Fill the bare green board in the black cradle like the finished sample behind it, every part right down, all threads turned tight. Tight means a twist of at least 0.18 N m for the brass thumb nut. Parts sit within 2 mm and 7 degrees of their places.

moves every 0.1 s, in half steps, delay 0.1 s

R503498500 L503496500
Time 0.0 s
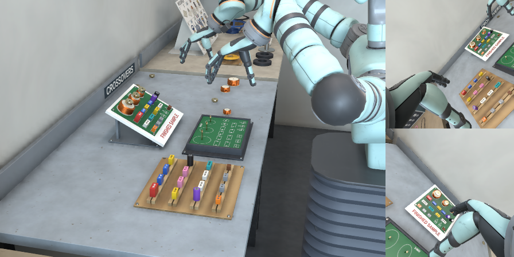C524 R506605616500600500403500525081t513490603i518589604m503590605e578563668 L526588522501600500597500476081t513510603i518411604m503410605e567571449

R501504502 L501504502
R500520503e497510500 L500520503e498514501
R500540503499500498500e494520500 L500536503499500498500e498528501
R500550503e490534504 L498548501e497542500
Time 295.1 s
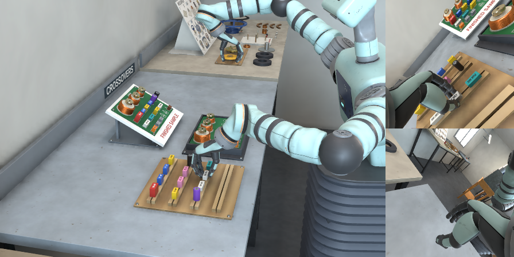C524 R540633722500600500600500496039t512513605i518565605m503565605e587577712 L512662542500600500598500480009t513473605i520452606m506451606e582612479

L503494500
L503482500m500504498
L504466502t501489497
L507450517
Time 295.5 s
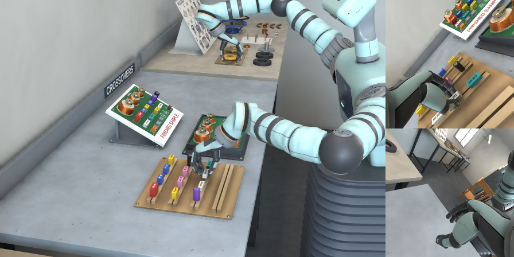C524 R540633721500600500600500496039t512513605i518565605m503565605e587577712 L512659543500600500598500480008t513472604i521452606m505451605e582611479

L513444539
L522456574
L532474603
L535488616
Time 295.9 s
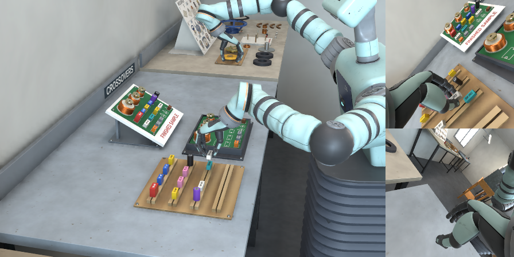C524 R540633721500600500600500496039t512513605i518565605m503565605e587577712 L517650558500600500598500480008t513472604i521452606m506451605e574609486

L536494617
L538496616
L536498614
L538498616502502499500
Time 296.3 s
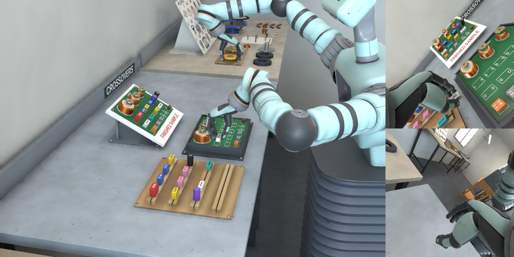C524 R540633722500600500600500496039t512513605i518565605m503565605e587577712 L524650583500600500598500480008t513472604i521452606m506451605e559609504

L538496616
L535496616
L535498613
L536500607
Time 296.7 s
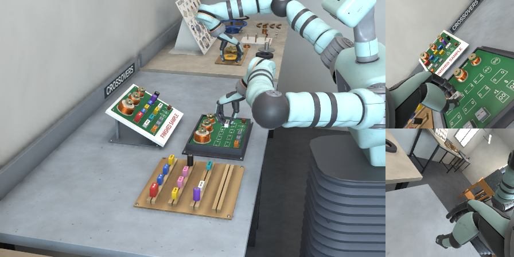C524 R540633722500600500600500496039t512513605i518565605m503565605e587577712 L531650606501600500598499479008t513472604i521452606m506451605e551606523

L533504599501500502500
L526516575
L518526551
L508528525
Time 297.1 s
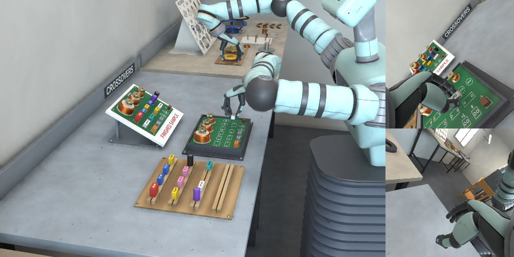C524 R540633722500600500600500496039t512513605i518565605m503565605e587577712 L537653626500600499598500479008t513472604i521452606m506451605e549604545

L504524505
L503512497
L503502497
hold
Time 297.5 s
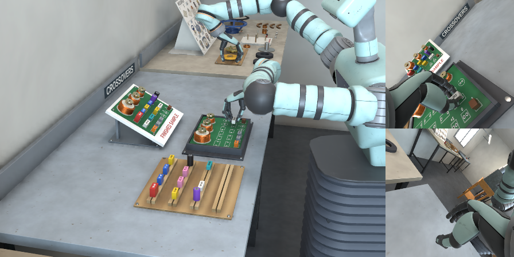C524 R540633722500600500600500496039t512513605i518565605m503565605e587577712 L538658628500600500598500479008t513472604i521452606m506451605e549608549

hold
Lt502489496
hold
L502496496
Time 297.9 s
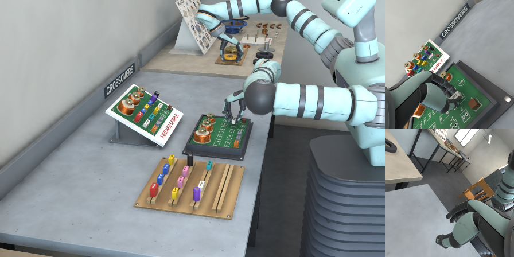C524 R540633722500600500600500496039t512513605i518565605m503565605e587577712 L538658628500600500598500479008t513472604i521452606m506451605e549608549

L500496494
hold
hold
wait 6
L503498497500494500500
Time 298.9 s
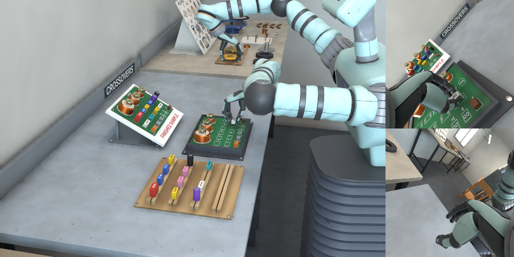C524 R540633722500600500600500496039t512513605i518565605m503565605e587577712 L537658628500600500598500479008t513472604i521452606m506451605e549608549

L503500497500490500500
L502500499501492502500
hold
L503502497500500500500
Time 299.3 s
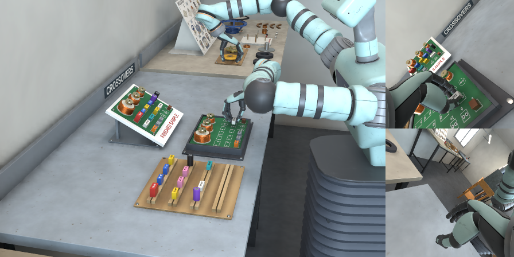C524 R540633722500600500600500496039t512513605i518565605m503565605e587577712 L537658628500600500599500484008t513472604i521452606m506451605e549607550

L503506497
L503508497
L503506497
L502502499
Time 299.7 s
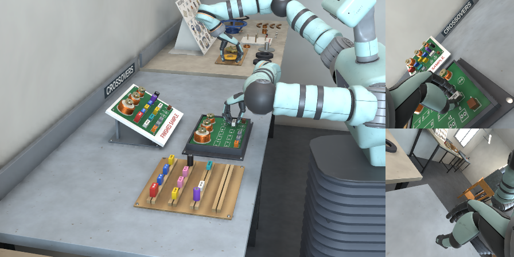C524 R540633722500600500600500496039t512513605i518565605m503565605e587577712 L537660628500600500599500484008t513472604i521452606m506451605e549608550

L502500499
hold
Lt503489497
hold
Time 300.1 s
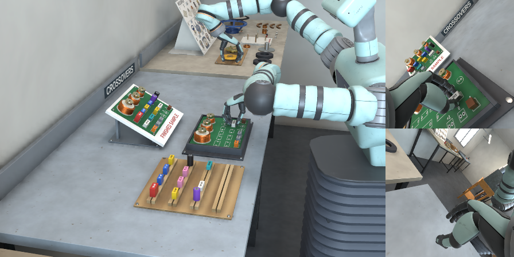C524 R540633722500600500600500496039t512513605i518565605m503565605e587577712 L537660628500600500599500484008t513472604i521452606m506451605e549609550

hold
L503496497t501494499i499504499m500502500
Lt499500500i500501500m500500501
Lt499501500i500499500m500499500
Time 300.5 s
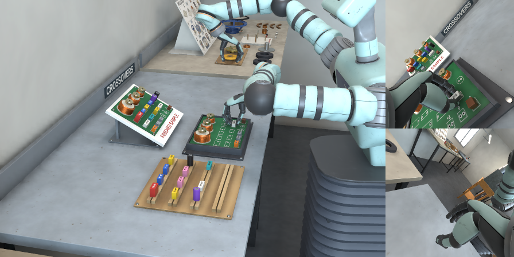C524 R540633722500600500600500496039t512513605i518565605m503565605e587577712 L538660628500600500599500484008t514472604i521452606m506451605e549609550

L502496499t500502499i500498499m500498499
Lt500502499i500497499m500497499
L502494499t500502500i500497500m500497500
L503484497t500508500i500490500m500492500
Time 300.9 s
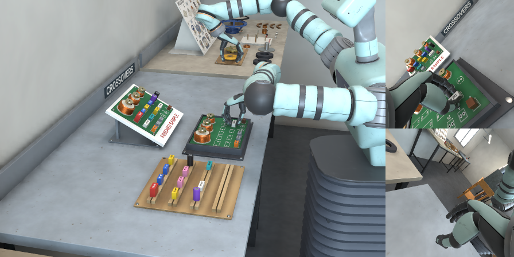C524 R540633722500600500600500496039t512513605i518565605m503565605e587577712 L537660628500600500599500484012t513474604i521450605m506449605e549609550

L502470496t500506500i499492500
L494452487
L483442472e500476473
L464454447e499492445
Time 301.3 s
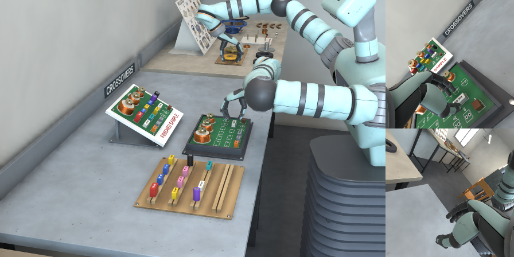C524 R540633722500600500600500496039t512513605i518565605m503565605e587577712 L537654627500600500599500484026t513480604i520442605m506442605e549605548

L444472421500502500500e501510419
L432486408e505524408
L430492405500502500500e512528410
L433496405e517528416
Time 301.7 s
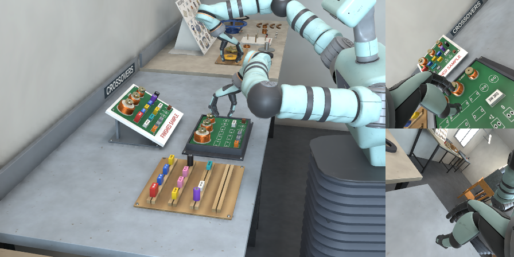C524 R540633722500600500600500496039t512513605i518565605m503565605e587577712 L523648609500600501599500483027t513480604i520441605m506441605e550607527

L434496406498502501500
L434498406
L432498408498502501500
L431498406500504500500
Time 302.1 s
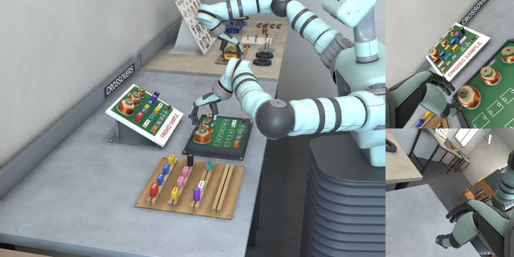C524 R540633722500600500600500496039t512513605i518565605m503565605e587577712 L510648591500600500598500481027t513480604i520441605m506441605e554610515

L434498406
L439502412
L444506421498502501500
L459518441
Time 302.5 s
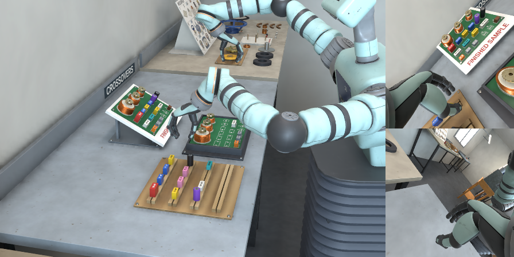C524 R540633722500600500600500496039t512513605i518565605m503565605e587577712 L495648571501600501598499480027t513480604i520441605m506441605e559613504

L474528461
L488530481
L499524496
L503512500
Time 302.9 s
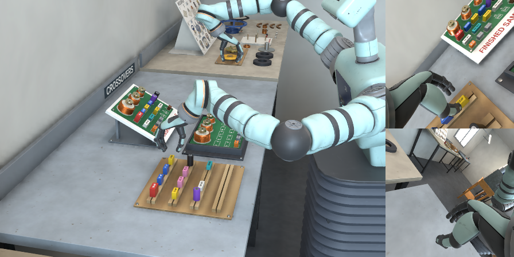C524 R540633722500600500600500496039t512513605i518565605m503565605e587577712 L488655562500600500598500479027t513480604i520441605m506441605e560618502

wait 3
L503498500
hold
L503496500
L503496500
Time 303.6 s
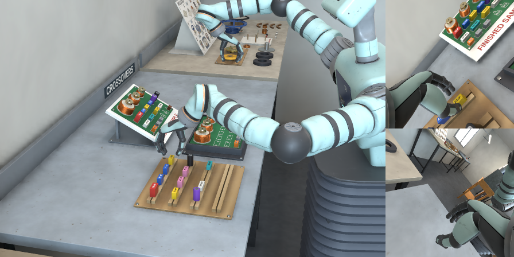C524 R540633722500600500600500496039t512513605i518565605m503565605e587577712 L488656562500600500598500479027t513480604i520441605m506441605e560618502

hold
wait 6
L503506500t500499500i500502500m500502500
L503516500500498500500t500496500i500505500m500504500
L503518497
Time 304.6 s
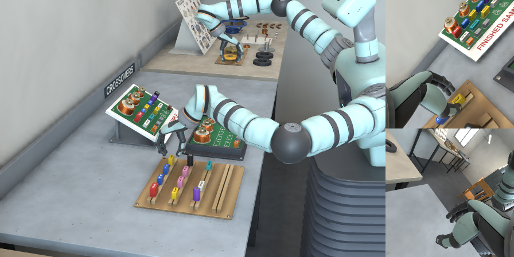C524 R540633722500600500600500496039t512513605i518565605m503565605e587577712 L488657563500600500598500479026t513480604i520442605m506442605e560618502

L503516497i500505500m500504500
Lt500497500i500505500m500504500
Li500505500m500504500
Lt500497500i500505500m500504500
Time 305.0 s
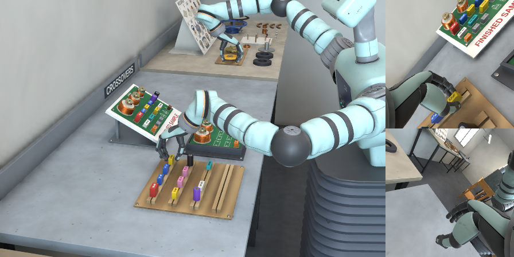C524 R540633722500600500600500496039t512513605i518565605m503565605e587577712 L488660562500600500598500480016t513476604i520448605m506447605e561620502

Lt500497500i500505500m500504500
Lt500497500i500506500m500505500
L502498499t500497500i500503500m500505500
Lt500502500i500500499m500505500
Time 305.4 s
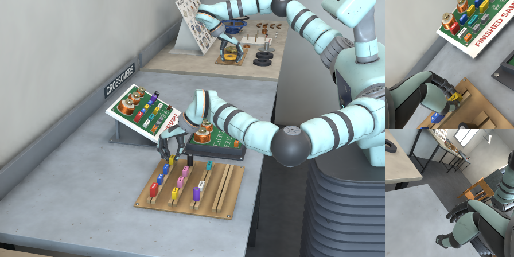C524 R540633722500600500600500496039t512513605i518565605m503565605e587577712 L488660562500600500598500480010t513474604i520452606m506451605e561620502

L504496499t500497499i499503498m500501499
L504484499t500492498i499505498m499502498
L503466500t501487497i499507499m499502498
L508442506i499506499
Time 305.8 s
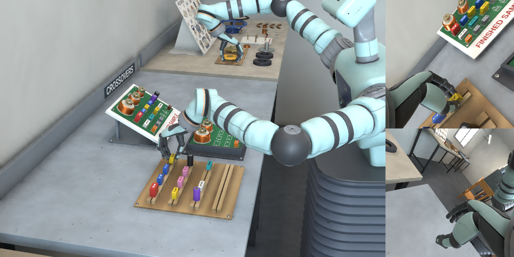C524 R539633722500600500600500496039t512513605i518565605m503565605e587577712 L488657563500600500598500480008t513474604i520453605m505452605e560618502

L520428517m500504498
L544438547i498507497m500505498
L567460574
L579480587
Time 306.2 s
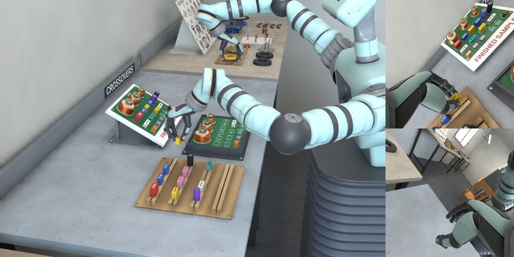C524 R540633722500600500600500496039t512513605i518565605m503565605e587577712 L497645572500600500598500480008t512473604i520453606m506452605e559612504

L583492592
L583496592
L583498592
L583498592
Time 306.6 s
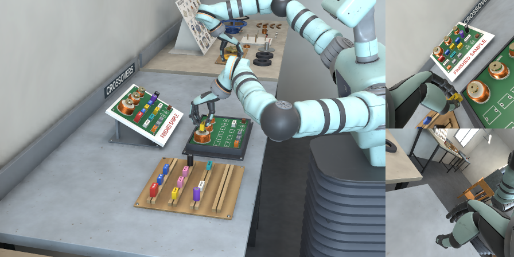C524 R540633722500600500600500496039t512513605i518565605m503565605e587577712 L512645590500600499598500480008t512473604i520453606m506452605e555609511

L583498592
L580504585
L572514576
L550532551502502499500
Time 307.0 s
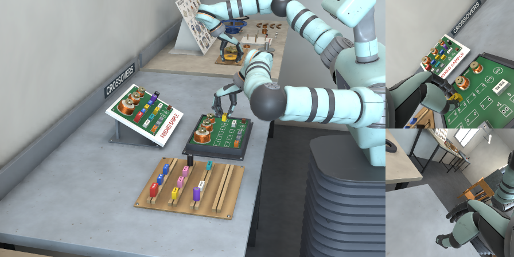C524 R540633722500600500600500496039t512513605i518565605m503565605e587577712 L530646610500600499598500480008t512473604i520453606m506452605e550603528

L528544529
L512540511
L504530499
L503514497
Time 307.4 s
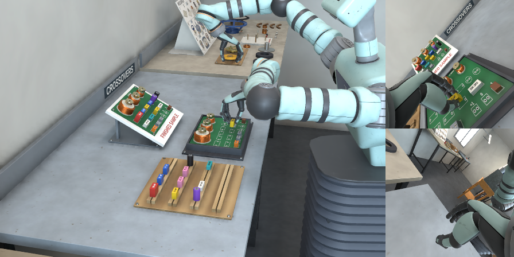C524 R539633722500600500600500496039t512513605i518565605m503565605e587577712 L535655616500600499598500479008t512473604i520453606m506452605e549606537

hold
hold
hold
hold
hold
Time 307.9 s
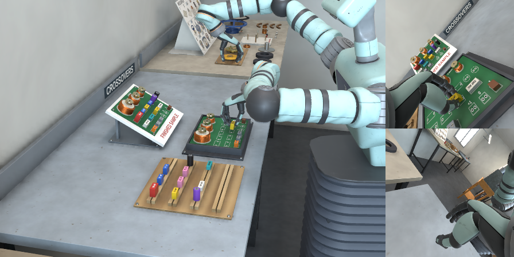C524 R540633722500600500600500496039t512513605i518565605m503565605e587577712 L535656616500600500598500479008t512473604i520453606m506452605e549608537

hold
L502496496
hold
hold
L502498499
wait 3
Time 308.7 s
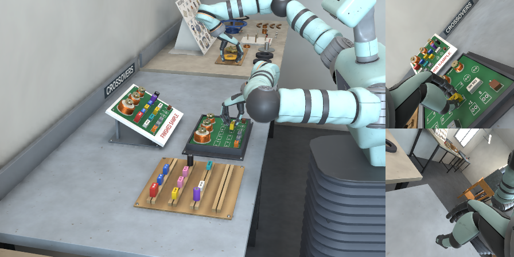C524 R540633722500600500600500496039t512513605i518565605m503565605e587577712 L535656616500600500598500479008t512473604i520453606m506452605e549608536

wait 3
L500498497500492497500
L497498497500484494500t503489497
L500498497500488497500
L502500499
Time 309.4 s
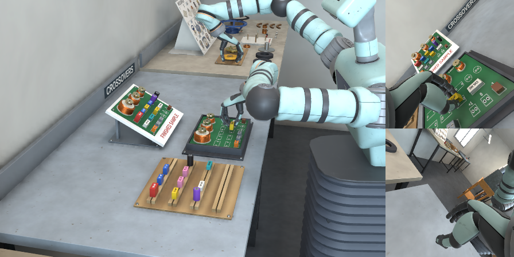C524 R540633722500600500600500496039t512513605i518565605m503565605e587577712 L534656616503600500599497486008t513473604i520453606m506452605e549607538

L503502497
L503506497
L502508499
L502508499
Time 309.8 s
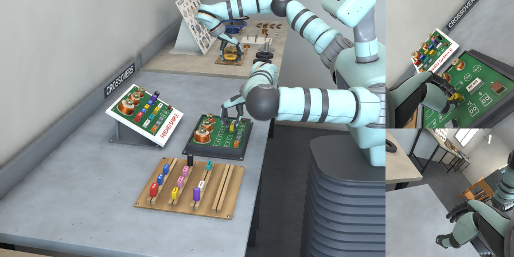C524 R540633722500600500600500496039t512513605i518565605m503565605e587577712 L534658616503600500599497487008t513473604i520453606m506452605e549608538

hold
hold
hold
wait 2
Lt501495499i499503499m500502499
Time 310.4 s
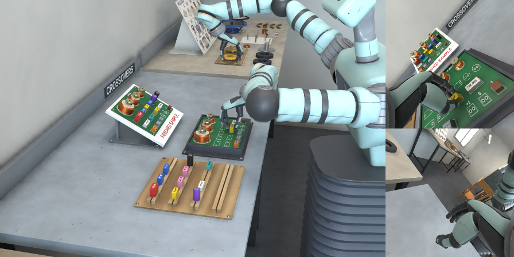C524 R540633722500600500600500496039t512513605i518565605m503565605e587577712 L534659616503600500599497486008t513473604i520453606m506452605e549608538

L503496497t500501500i500501500m500501500
Li500499500m500499500
Lt500502500i500498500m500498500
Lt500502500i500497500m500497500
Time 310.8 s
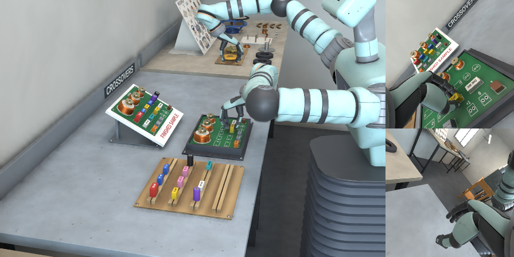C524 R540633722500600500600500496039t512513605i518565605m503565605e587577712 L535659615503600500599497486011t513475605i520452606m506451605e549608538

L502494499t500502500i500497500m500497500
L502484499t500507500i500489500m500491500
L500472494t500505500
L493468471t500503500i500492499
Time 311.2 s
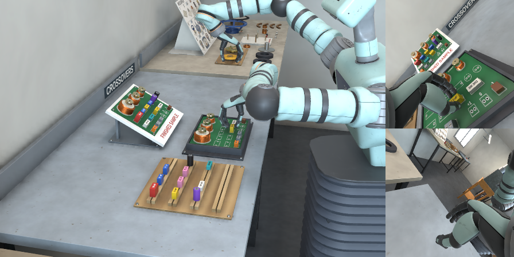C524 R540633722500600500600500496039t512513605i518565605m503565605e587577712 L534657615503600500599497486021t513479605i520446606m506446605e549607538

L484468442i500497499
L476478415500502500500
L470488396500504500500e525520395
L468494387498506501500e534528390
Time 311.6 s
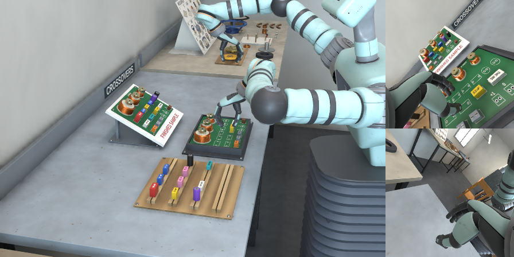C524 R540633722500600500600500496039t512513605i518565605m503565605e587577712 L530652602502600500599498485027t513480605i520441605m506441605e551605526

L466496389500506503500
L466498389500504503500
L467498390498504501500
L470500396498504501500
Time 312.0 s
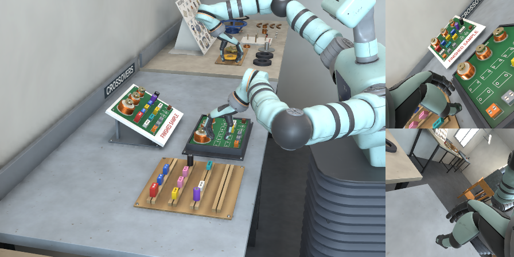C524 R540633722500600500600500496039t512513605i518565605m503565605e587577712 L521652574501600500598499481027t513480605i520441605m506441605e563610497

L472504407500504503500
L478512426
L484520445
L491522471
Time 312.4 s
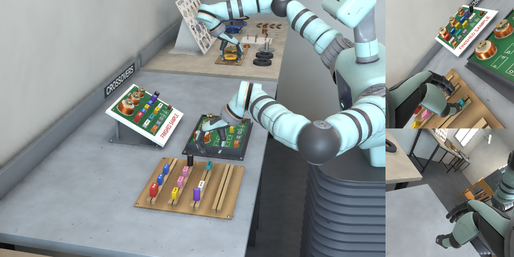C524 R540633721500600500600500496039t512513605i518565605m503565605e587577712 L516654559500600500598500479027t513480605i520441605m506441605e572611487

L499522493
L503512500
hold
hold
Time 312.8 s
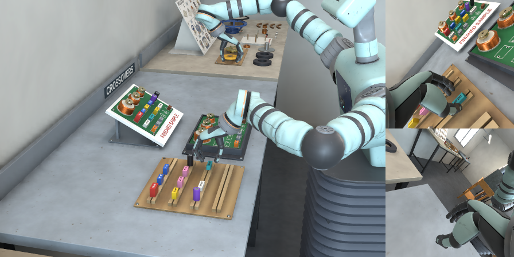C524 R540633722500600500600500496039t512513605i518565605m503565605e587577712 L515658556500600500598500479027t513480605i520441605m506441605e574613485

hold
hold
L501498502
hold
hold
L503496500
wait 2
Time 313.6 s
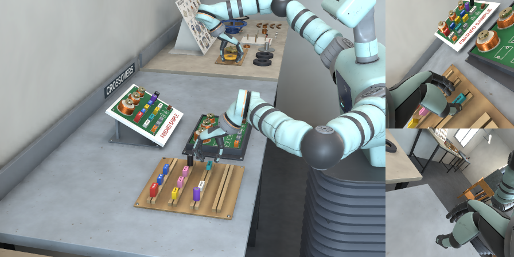C524 R540633722500600500600500496039t512513605i518565605m503565605e587577712 L515658557500600500598500479027t513480605i520441605m506441605e574613486

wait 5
L503506500t500494500i500504500m500505500
L504514499
L503516497t500494500m500505500
L502512499t500495500i500504500m500505500
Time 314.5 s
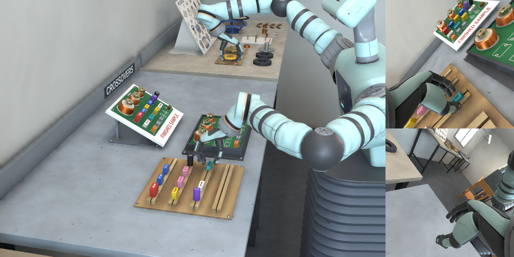C524 R540633722500600500600500496039t512513605i518565605m503565605e587577712 L515661557500600500598500479018t513475605i520444605m506446605e574614485

L503506500t500495500i500504500m500505500
Lt500495500i500504500m500505500
L502498499t500495500i500504500m500505500
Lt499500500i500504501m500501500
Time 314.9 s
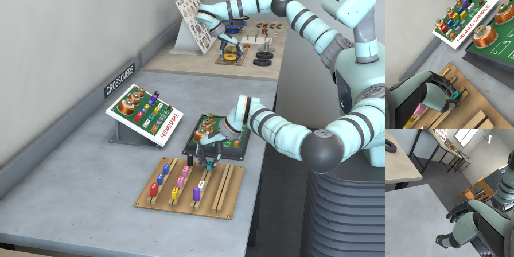C524 R540633722500600500600500496039t512513605i518565605m503565605e587577712 L515662557500600500598500479010t513472605i520448605m506450606e574615485

Li500504500
Lt500495498i499501499m499503498
Lt501490497i499501499m499505498
L503494500t502485495i499502498m499507497
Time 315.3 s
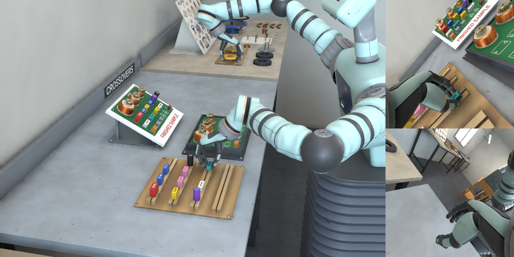C524 R540633722500600500600500496039t512513605i518565605m503565605e587577712 L515662557500600500598500479009t513471605i520449605m505451605e574615485

L503482500t501487496i499504499
L503466503i499505498
L509450519
L517442541
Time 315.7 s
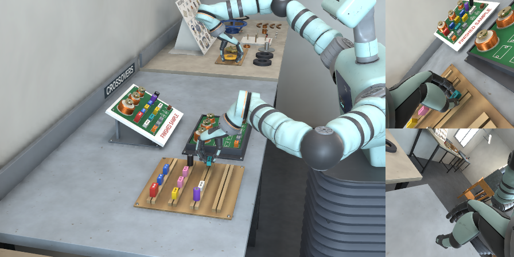C524 R540633722500600500600500496039t512513605i518565605m503565605e587577712 L515657557500600500598500479008t513470604i520449605m505450605e574613486

L529458573
L537476600
L542488615
L543496616
